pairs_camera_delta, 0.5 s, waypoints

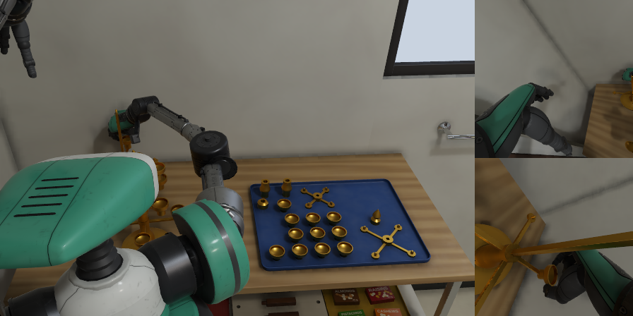R -369 -62 1519, 2 44 90, -100 -7 6, 27, tips 13 18 124, 14 74 125, 7 45 63, -10 43 55, -22 42 50. L -444 -196 919, -10 76 64, 75 48 -46, 96, tips 15 12 123, 21 -106 124, 4 -106 125, -13 -107 122, -28 -104 102. Base. Camera 967, 1 -81 -58

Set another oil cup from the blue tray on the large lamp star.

R: position x=+0 y=+0 z=+0 grip=+10 thumb thumb_x=+1 thumb_y=-7 thumb_z=+0 index index_x=+1 index_y=+7 index_z=+0 middle middle_x=-1 middle_y=-1 middle_z=+9 ring ring_x=+0 ring_y=-2 ring_z=+7 little little_x=+1 little_y=-2 little_z=+7 | L: position x=+0 y=+0 z=+0 | base forward=+0 left=+0 turn_left=+0.0
